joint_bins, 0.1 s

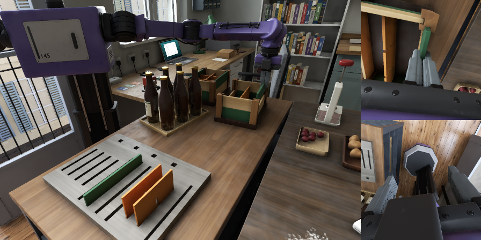R joints 156 53 56 108 -6 -125 111, 401 -240 412, 0 0 -100, -35 -94 0, 94. L joints 120 106 69 56 -64 -112 -49, 227 803 132, 0 0 -100, 60 80 0, 6. Torso joints 837. Base. Camera 1026 356 446, -87 9 -48, 13 99 -4

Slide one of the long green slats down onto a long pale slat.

128 128 128 128 128 128 128 255 128 128 123 127 128 134 125 0 128 128 128 128
